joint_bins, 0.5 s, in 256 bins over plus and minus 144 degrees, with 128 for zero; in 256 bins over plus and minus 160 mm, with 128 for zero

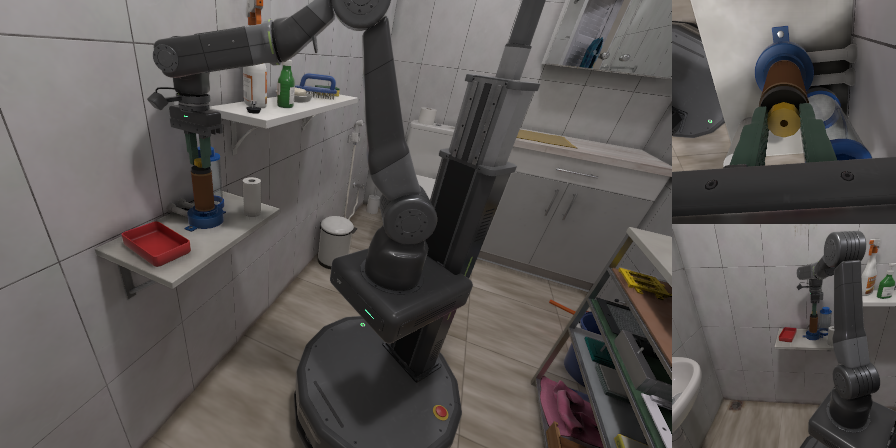R joints 35 29 74 0 77 112, 435 -347 167, 0 0 -100, 54 -84 0, 26. Torso joints 305. Base. Camera 593 442 443, -52 -70 -49, -83 55 11

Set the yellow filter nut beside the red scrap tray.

128 128 128 128 128 75 35 128 128 128 128
